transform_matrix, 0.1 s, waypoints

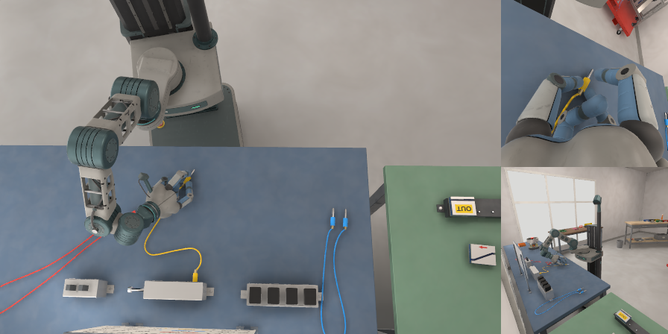R 442 28 20, -59 53 -62, 67 74 0, 9, tips 0 -16 159, 37 0 158, 0 12 157, 24 0 99. Base. Camera 833 244 1292, -31 0 -95, 16 99 -5
matrix: -0.459 0.669 -0.585 0.442 0.414 0.743 0.525 0.028 0.786 -0.001 -0.618 0.020; gripper: 0.009; thumb: 0.000 -0.016 0.159; index: 0.037 0.000 0.158; middle: 0.000 0.012 0.157; ring: 0.024 0.000 0.099
base: 0.000 0.000 0.000

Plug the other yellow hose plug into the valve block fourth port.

matrix: -0.460 0.670 -0.582 0.442 0.414 0.742 0.527 0.028 0.785 0.002 -0.619 0.031; gripper: 0.000; thumb: 0.000 -0.013 0.158; middle: 0.000 0.008 0.155
